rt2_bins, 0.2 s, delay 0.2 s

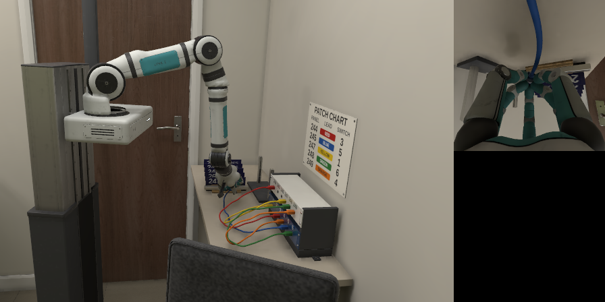R 495 320 71, 21 67 -71, -41 72 56, 10, tips 0 -18 145, 17 2 143, 6 9 141, -7 8 141, -8 -4 140. Base. Camera 500 -1167 651, -2 96 -27, 100 4 5

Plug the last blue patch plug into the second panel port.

0 109 96 132 126 124 111 255 128 128 128 128 128 128 128 128 128 128 128 128 128 128 128 128 128 128
